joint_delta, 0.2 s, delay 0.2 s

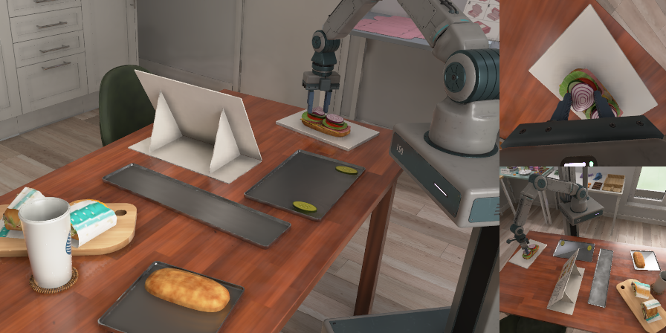R joints 81 58 8 82 -10 40 20, 208 -577 72, 1 0 -100, -100 -1 -1, 43. Torso joints 558. Base. Camera 800 1058 717, -20 -87 -45, -98 20 5

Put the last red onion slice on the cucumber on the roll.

R501502500499500500499523 B500500500
